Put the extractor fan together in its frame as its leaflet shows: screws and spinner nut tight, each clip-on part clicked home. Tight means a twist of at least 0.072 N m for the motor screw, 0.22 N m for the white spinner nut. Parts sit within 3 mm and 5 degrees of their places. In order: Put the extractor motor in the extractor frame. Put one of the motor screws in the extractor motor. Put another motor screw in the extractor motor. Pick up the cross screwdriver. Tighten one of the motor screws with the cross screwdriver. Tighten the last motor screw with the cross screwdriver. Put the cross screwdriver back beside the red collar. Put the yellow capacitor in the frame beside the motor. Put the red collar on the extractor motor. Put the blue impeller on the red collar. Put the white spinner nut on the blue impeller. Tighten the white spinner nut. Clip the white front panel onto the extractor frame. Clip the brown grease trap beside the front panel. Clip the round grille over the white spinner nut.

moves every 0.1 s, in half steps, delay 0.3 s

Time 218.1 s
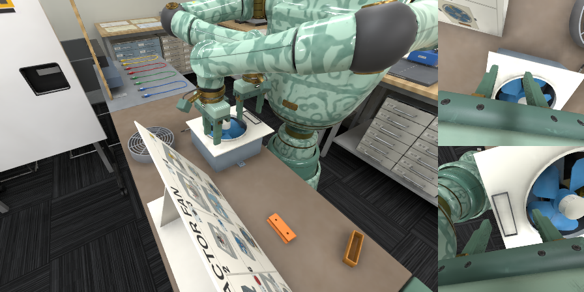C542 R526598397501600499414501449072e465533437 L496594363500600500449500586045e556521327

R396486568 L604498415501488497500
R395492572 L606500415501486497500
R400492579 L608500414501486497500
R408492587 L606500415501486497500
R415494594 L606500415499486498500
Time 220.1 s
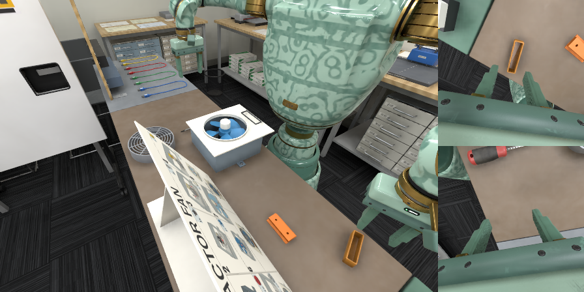C542 R472582445501600499414500449072e482524518 L576603294500600501422500563045e643522299

L492524501
L485550500
L487564501
L494564500
L498552501
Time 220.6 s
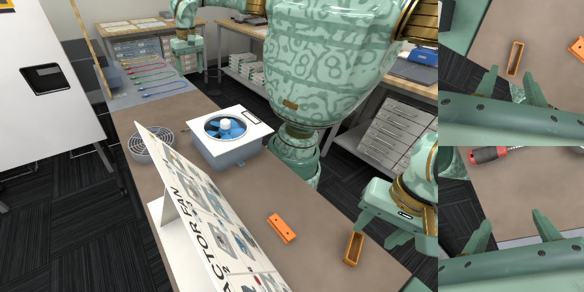C542 R472582445500600499414500449072e482524518 L575607295500600500422500563045e642522299

L500534500
L500516500
hold
hold
hold
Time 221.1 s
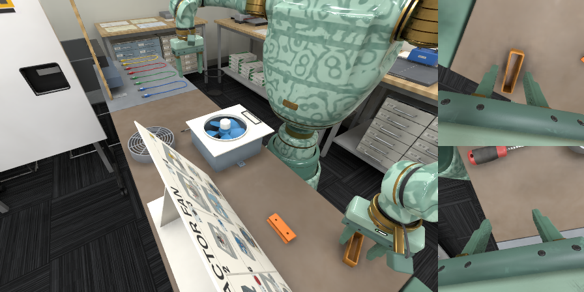C542 R472582445500600499414500449072e482524518 L574620294500600501422500563045e636528297

L501498502500502500460
L501500502500502500460
L500500500500500500464
hold
L500484500
L501458502
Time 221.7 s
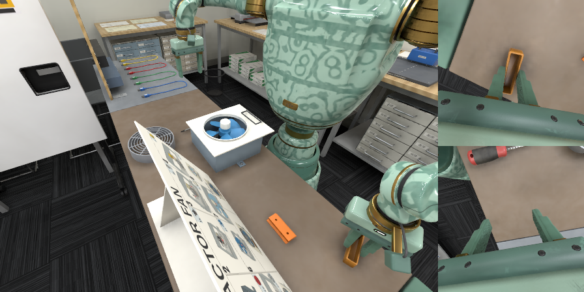C542 R472582445500600499414500449072e482524518 L574620295500600500423500564021e636528297

L500424500e521466504
L500398500
L491388516500508500500
L481390544502524499500
L467416574501538497500
